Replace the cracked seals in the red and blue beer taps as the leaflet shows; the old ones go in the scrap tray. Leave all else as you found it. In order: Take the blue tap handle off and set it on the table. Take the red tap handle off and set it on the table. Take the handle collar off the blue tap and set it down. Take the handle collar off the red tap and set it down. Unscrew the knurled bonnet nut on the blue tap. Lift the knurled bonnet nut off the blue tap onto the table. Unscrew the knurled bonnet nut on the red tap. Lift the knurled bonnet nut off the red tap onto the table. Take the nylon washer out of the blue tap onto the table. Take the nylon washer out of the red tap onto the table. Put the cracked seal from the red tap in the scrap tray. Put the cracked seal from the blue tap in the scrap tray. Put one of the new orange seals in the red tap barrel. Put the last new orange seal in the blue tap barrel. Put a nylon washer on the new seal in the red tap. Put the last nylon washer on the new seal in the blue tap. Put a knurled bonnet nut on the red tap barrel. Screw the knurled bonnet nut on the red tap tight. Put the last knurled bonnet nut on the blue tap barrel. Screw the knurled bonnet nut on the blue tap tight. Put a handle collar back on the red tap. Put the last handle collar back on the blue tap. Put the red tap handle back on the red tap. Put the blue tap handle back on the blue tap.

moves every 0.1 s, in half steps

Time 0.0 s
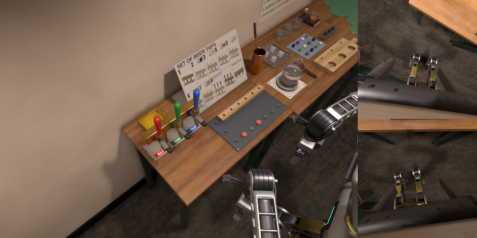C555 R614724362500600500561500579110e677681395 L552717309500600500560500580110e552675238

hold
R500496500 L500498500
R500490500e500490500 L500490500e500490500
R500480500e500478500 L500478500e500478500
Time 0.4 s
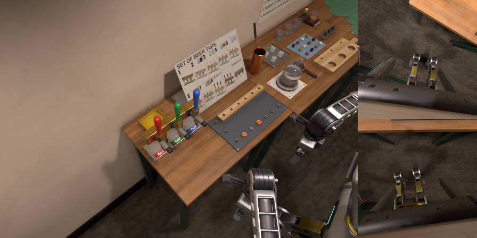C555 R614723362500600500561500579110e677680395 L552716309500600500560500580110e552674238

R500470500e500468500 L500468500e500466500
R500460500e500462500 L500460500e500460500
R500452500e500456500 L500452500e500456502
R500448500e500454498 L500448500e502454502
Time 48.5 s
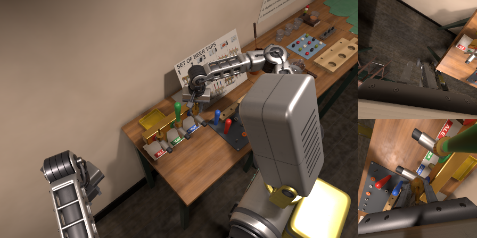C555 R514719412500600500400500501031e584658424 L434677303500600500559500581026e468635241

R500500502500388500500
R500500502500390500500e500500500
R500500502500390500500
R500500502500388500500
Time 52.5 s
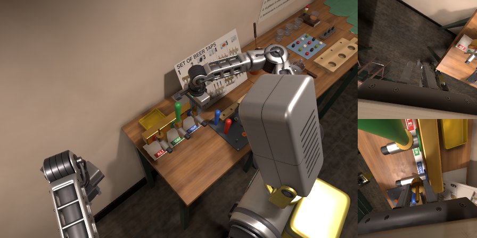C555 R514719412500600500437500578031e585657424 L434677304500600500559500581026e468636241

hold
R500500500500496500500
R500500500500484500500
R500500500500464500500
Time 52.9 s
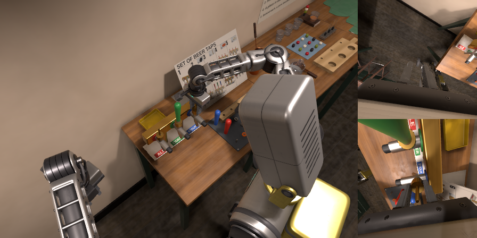C555 R514719412500600500431500572031e585657424 L434677304500600500559500581026e468636241

R500500500500432500500e500498500
R500500500500406500500
R500500500500392500500
R500500500500390500500
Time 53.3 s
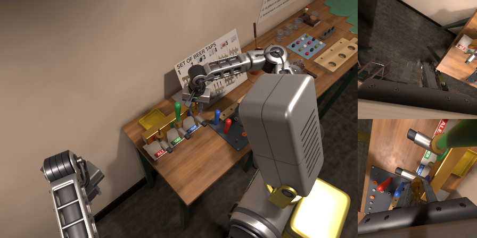C555 R514719412500600500401500511031e584658424 L434677304500600500559500581026e468635241

R500500500500390500500
R500500500500390500500e500500500
R500500500500390500500
R500500500500388500500
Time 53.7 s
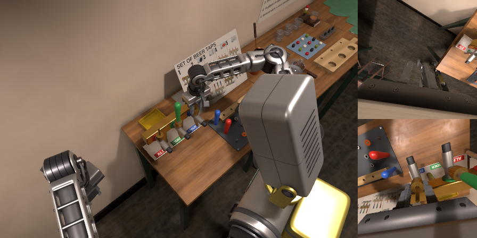C555 R514719412500600500424500435031e584659424 L434677304500600500559500581026e468635241

R500500500500388500500
R500500500500390500500
R500500500500390500500
R500500500500394500500e500500500
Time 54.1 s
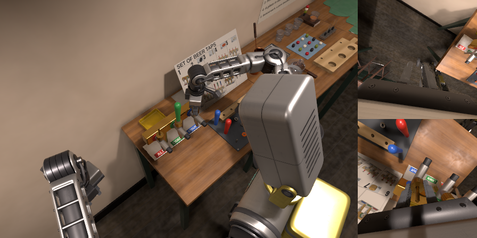C555 R514719412501600500495500400031e584661425 L434677304500600500559500581026e468635241

R500500500500418500500
R500500500500448500500
R500500500500474500500
hold
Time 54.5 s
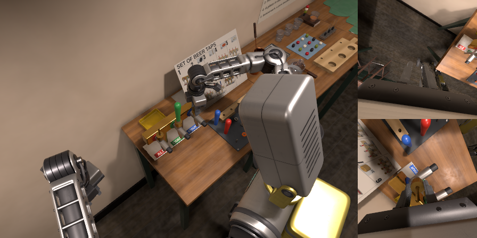C555 R514719412501600500529500404031e584661425 L434677304500600500559500581026e468635241

hold
R500500500500500500511
hold
hold
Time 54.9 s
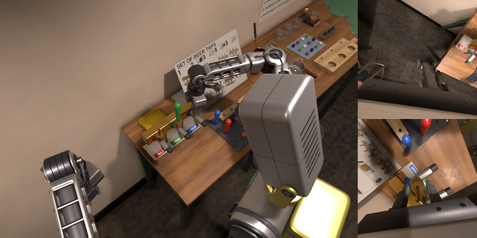C555 R514719412501600500529500404042e584661425 L434677304500600500559500581026e468635241

hold
R500500500500502500500
R500500500500516500500
R500500500500536500500
R500500500500568500500
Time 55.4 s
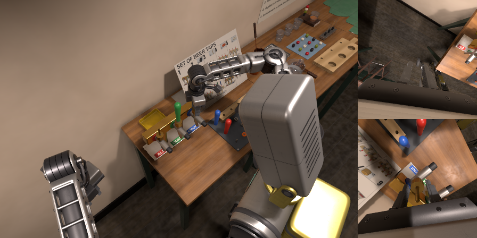C555 R514719412501600500521500402042e584661425 L434677304500600500559500581026e468635241

R500500500500596500500
R500500500500608500500e500488498
R500500500500610500500
R498500500502610500500
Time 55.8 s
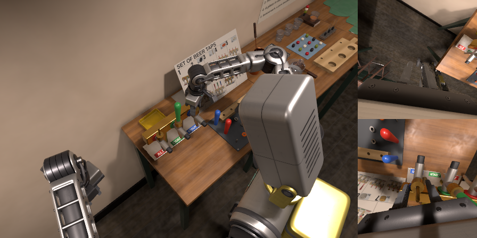C555 R514719412500600500444500417042e584659424 L434677304500600500559500581026e468635241

R500500500500610500500
R500500500500610500500
R500500500500610500500
R500500500500610500500e500488498
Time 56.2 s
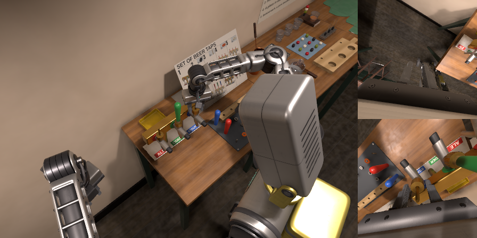C555 R514719412500600500404500474042e584659424 L434677304500600500559500581026e468635241

R500500500500610500500
R500500500500610500500
R500500500500606500500
R500500500500582500500
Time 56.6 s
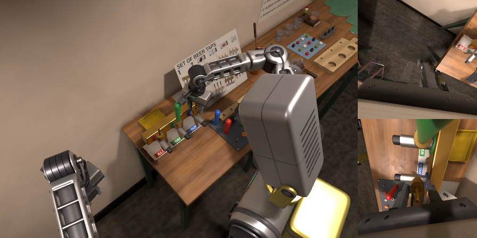C555 R514719412500600500420500560042e584657424 L434677304500600500559500581026e468635241

R500500500500554500500
R500500500500526500500
hold
hold
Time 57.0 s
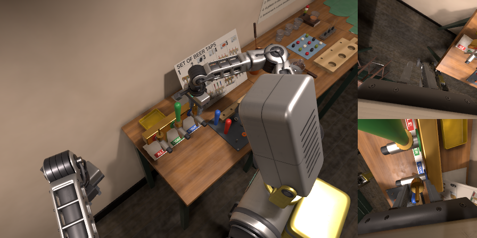C555 R514719412500600500437500578042e584657424 L434677304500600500559500581026e468635241

R500500500500500500460
R500500500500500500460
R500500500500500500466
hold
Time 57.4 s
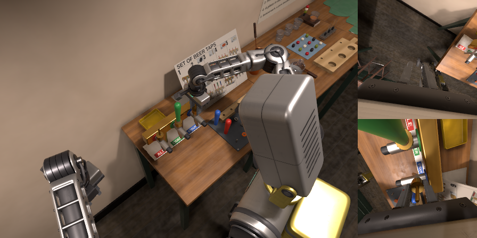C555 R514719412500600500437500578031e584657424 L434677304500600500559500581026e468635241

R500500500500496500500
R500500500500484500500
R500500500500464500500
R500500500500432500500
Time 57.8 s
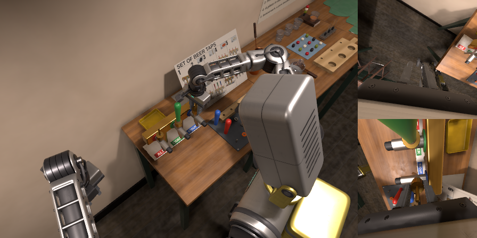C555 R514719412500600500423500564031e584657424 L434677304500600500559500581026e468635241

R500500500500406500500e500500500
R500500500500392500500
R500500500500390500500
R500500500500390500500
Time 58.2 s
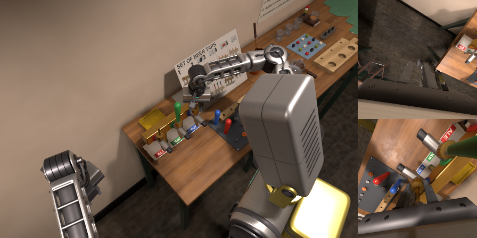C555 R514719412500600500400500491031e585658424 L434677304500600500559500581026e468635241

R500500500500390500500
R500500500500390500500e498500500
R500500500500388500500
R500500500500388500500
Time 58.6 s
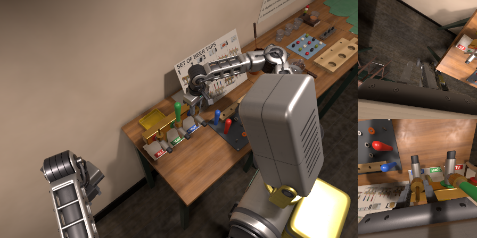C555 R514719412500600500439500421031e585659424 L434677304500600500559500581026e468635241

R500500500500390500500
R500500500500390500500
R500500500500394500500
R500500500500418500500e500498500
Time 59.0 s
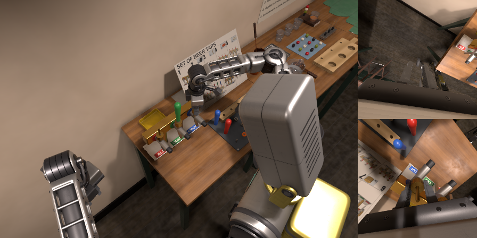C555 R514719412500600500512500401031e584661425 L434677304500600500559500581026e468635241

R500500500500448500500
R500500500500474500500
hold
hold
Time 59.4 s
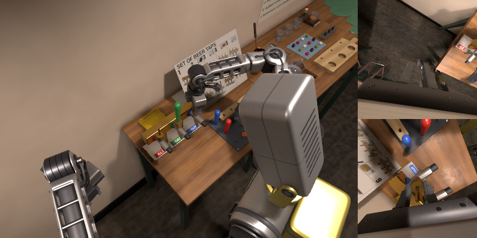C555 R514719412500600500529500404031e584661425 L434677304500600500559500581026e468635241

R500500500500500500510
hold
hold
hold
R498500500500502500500
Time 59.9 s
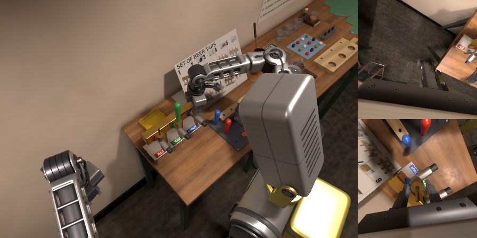C555 R514719412500600500529500404041e584661425 L434677304500600500559500581026e468635241

R498500500500516500500
R500500500500536500500
R502500500500568500500
R500500500500596500500
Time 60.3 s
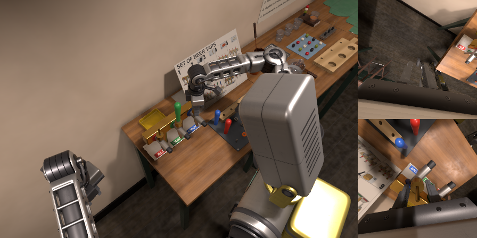C555 R514719412500600500501500400041e584661425 L434677304500600500559500581026e468635241

R500500500500608500500e500490498
R500500500500610500500
R500500500502610500500
R500500500500610500500
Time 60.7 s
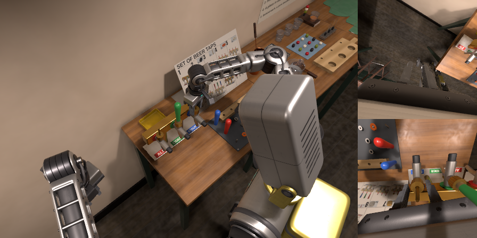C555 R514719412500600500436500423041e584659424 L434677304500600500559500581026e468636241

R500500500500610500500
R500500500500610500500
R500500500500610500500e498488498
R500500500500610500500
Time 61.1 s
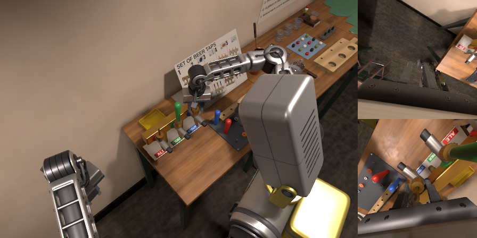C555 R514719412500600500400500504041e585658424 L434677304500600500559500581026e468635241

R500500500500610500500
R500500500500606500500
R500500500500582500500
R500500500500552500500
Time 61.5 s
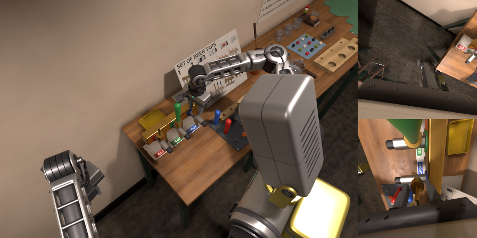C555 R514719412500600500428500570041e584657424 L434677304500600500559500581026e468635241

R500500500500526500500
hold
hold
R500500500500500500460
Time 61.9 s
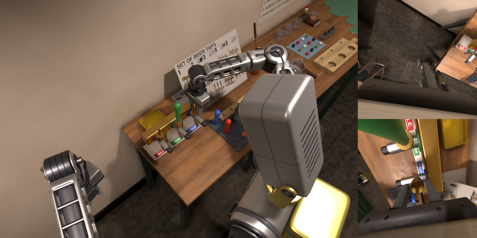C555 R514719412500600500437500578041e584657424 L434677304500600500559500581026e468635241

R500500500500500500460
R500500500500500500463
hold
R500500500500496500500
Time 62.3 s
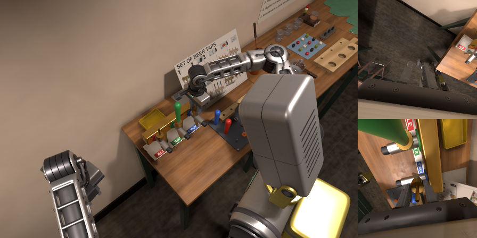C555 R514719412500600500437500578032e584657424 L434677304500600500559500581026e468635241

R500500500500482500500
R500500500500464500500
R500500500500434500500
R500500500500406500500e500500500
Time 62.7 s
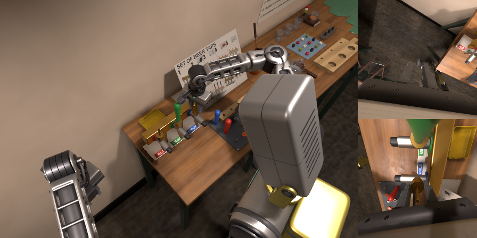C555 R514719412500600500413500550032e585658424 L434677304500600500559500581026e468635241

R500500500500392500500
R500500500500390500500
R500500502500390500500
R500500502500390500500
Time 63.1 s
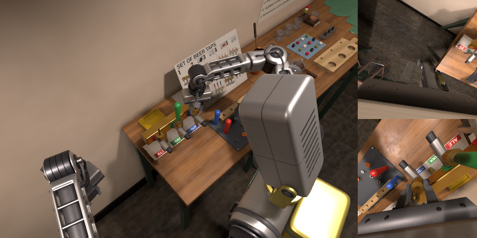C555 R514719412500600500404500471032e585659424 L434677303500600500559500581026e468635241

R500500502500390500500e498500500
R500500502500388500500
R500500500500388500500
R500500500502390500500
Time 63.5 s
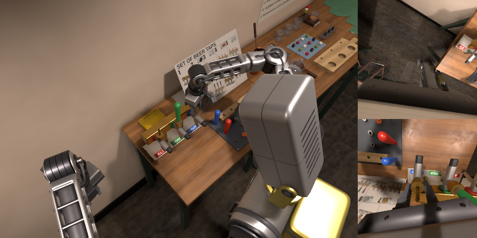C555 R514719412500600500456500410032e585660425 L434677304500600500559500581026e468635241

R500500500502390500500
R500500500500394500500e498500500
R500500500500418500500
R498500500502446500500
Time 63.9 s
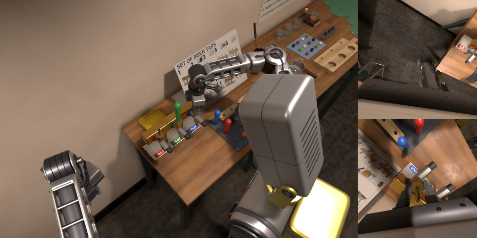C555 R514719412500600500522500402032e585660425 L434677304500600500559500581026e468635241

R498500500500474500500
R500500500500492500500
hold
hold
R498500500500500500510
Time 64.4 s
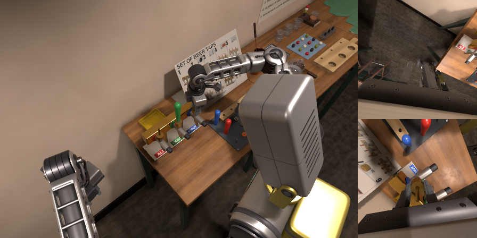C555 R514719412500600500529500404032e585661425 L434677304500600500559500581026e468635241

hold
R500500500
hold
R500500500502508500500
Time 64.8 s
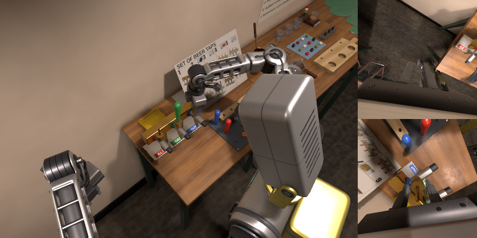C555 R514719412500600500529500404042e585661425 L434677304500600500559500581026e468635241

R500500500500524500500
R500500500500552500500
R500500500500584500500
R500500500500602500500
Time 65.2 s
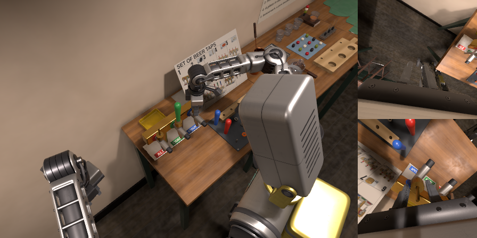C555 R514719412500600500501500400042e584660425 L434677304500600500559500581026e468635241

R500500500500610500500e500488498
R500500500500610500500
R500500500500610500500
R500500500500610500500
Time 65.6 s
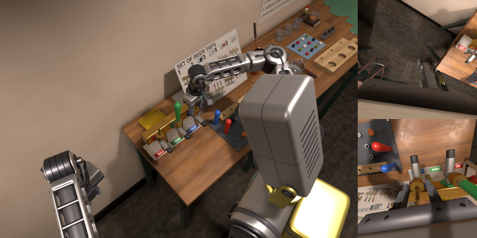C555 R514719412500600500422500437042e584659424 L434677304500600500559500581026e468636241

R500500500500610500500
R500500500500610500500
R500500500500612500500e500488498
R500500500500612500500
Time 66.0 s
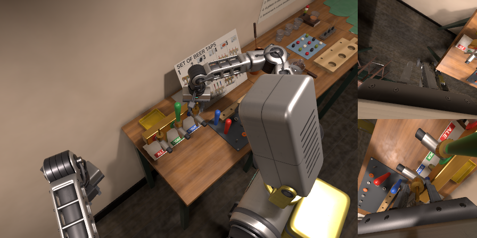C555 R514719412500600500401500514042e584658424 L434677304500600500559500581026e468636241

R500500500500610500500
R500500500500594500500
R500500500500566500500
R500500500500538500500
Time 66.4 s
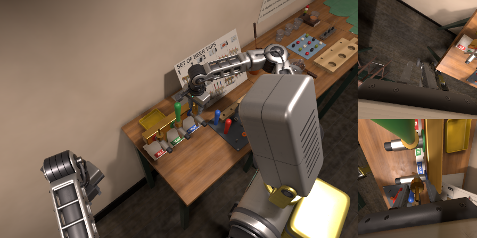C555 R514719412500600500432500573042e584657424 L434677304500600500559500581026e468636241

R500500500500516500500
hold
hold
R500500500500500500460
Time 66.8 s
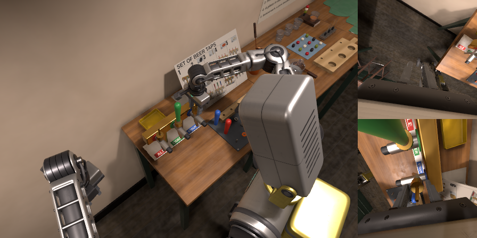C555 R514719412500600500437500578042e584657424 L434677304500600500559500581026e468636241

R500500500500500500460
R500500500500500500460
hold
R500500500500496500500
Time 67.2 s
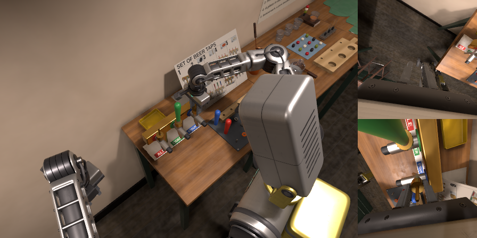C555 R514719412500600500437500578031e584657424 L434677304500600500559500581026e468636241

R500500500500484500500
R500500500500464500500
R500500500500432500500
R500500500500404500500
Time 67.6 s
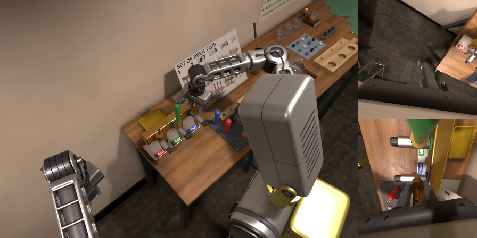C555 R514719412500600500413500549031e584658424 L434677304500600500559500581026e468636241

R500500500500392500500e500500500
R500500500500390500500
R500500502500390500500
R500500502500390500500
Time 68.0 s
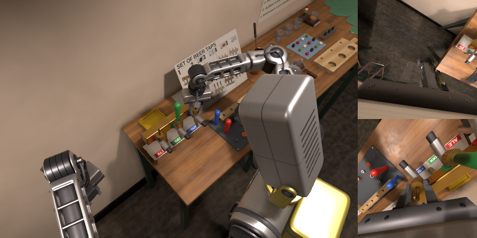C555 R514719412500600500404500471031e585658424 L434677304500600500559500581026e468636241

R500500502500390500500
R500500502500390500500e500500500
R500502502500390500500
R500502500500390500500
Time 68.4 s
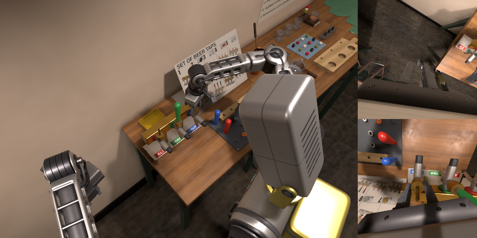C555 R514719412500600500456500410031e585659425 L434677303500600500559500581026e468635241

R500502500500390500500
R500502500500394500500
R500502500500418500500
R498500500500446500500
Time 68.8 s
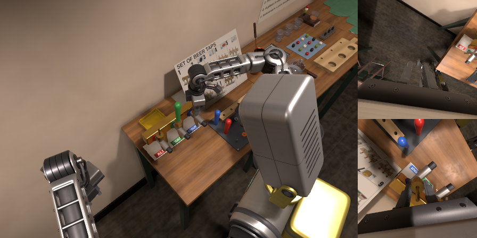C555 R514719412500600500517500401031e585661425 L434677304500600500559500581026e468635241

R498500500500472500500
hold
hold
R500502500500500500510
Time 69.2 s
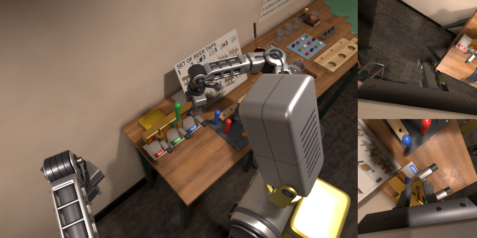C555 R514719412500600500529500404031e584661425 L434677304500600500559500581026e468635241

hold
hold
R500500500
R500500500500504500500
R500500500500518500500e500490498
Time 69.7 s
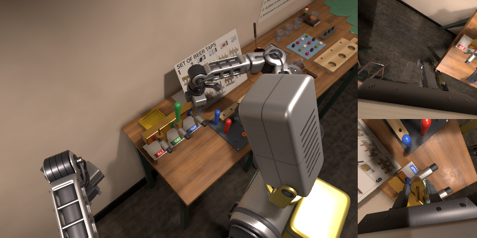C555 R514719412500600500528500404041e584661425 L434677304500600500559500581026e468635241

R500500500500536500500
R498498500500568500500
R500498500500594500500
R500500500500606500500
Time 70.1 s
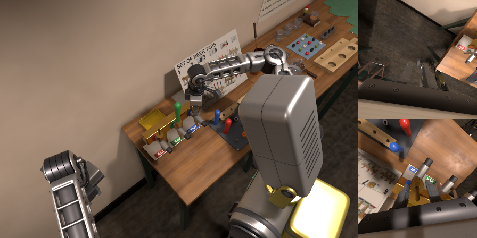C555 R514719412500600500492500400041e584660424 L434677304500600500559500581026e468636241

R500500500500610500500
R500500500500612500500
R500500500500612500500e500492500
R500500500500610500500
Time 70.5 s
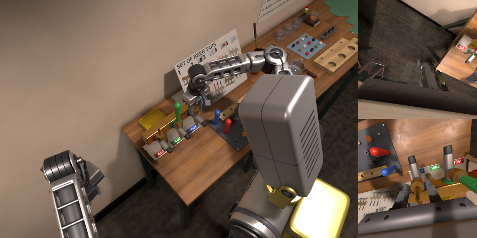C555 R514719412500600500422500438041e585659425 L434677304500600500559500581026e468635241

R500500500500610500500
R500502500500610500500e500492498
R500500500500610500500
R500498500500610500500
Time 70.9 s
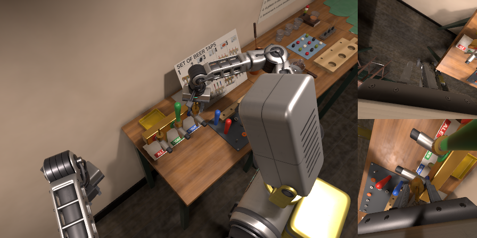C555 R514719412500600500403500524041e585658424 L434677304500600500559500581026e468635241

R500500500500606500500
R500500500500582500500
R500500500500552500500
R500500500500526500500
